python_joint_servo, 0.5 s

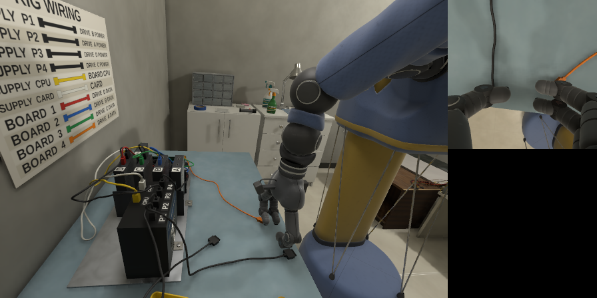R joints 114 17 122 120 44 1 -48, 406 -713 830, 1 -4 -100, -99 -12 0, 34, tips 0 -29 159, 15 28 160, -15 28 160. Torso joints 684. Base. Camera 787 -901 1231, -91 9 -41, 7 100 7
arm.servo_j([1.998, 0.304, 2.126, 2.090, 0.763, 0.017, -0.842])
arm.gripper.move(0.034)
arm.move_thumb(0.000, -0.029, 0.159)
arm.move_index(0.015, 0.028, 0.160)
arm.move_middle(-0.015, 0.028, 0.160)
torso.move(0.684)
base.move(0.000, 0.000, 0.000)

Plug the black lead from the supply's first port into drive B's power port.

arm.servo_j([1.978, 0.240, 2.167, 2.054, 0.760, 0.013, -0.934])
